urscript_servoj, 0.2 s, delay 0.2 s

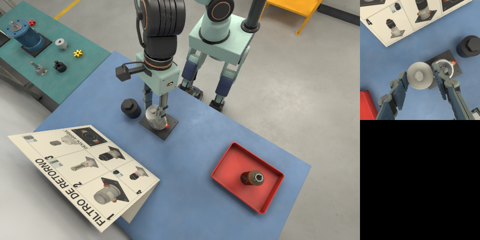R joints 53 47 98 100 -65 81 -111, 551 39 247, 33 -9 -94, -30 -95 -1, 49. Torso joints 290. Camera 673 250 721, -26 -24 -93, -52 85 -8
servoj([0.9190, 0.8221, 1.7075, 1.7430, -1.1322, 1.4153, -1.9365])
rq_move(165)
set_torso([0.290])

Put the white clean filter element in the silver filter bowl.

servoj([1.0913, 0.8145, 1.7767, 1.8198, -1.1117, 1.4210, -1.9129])
rq_move(176)
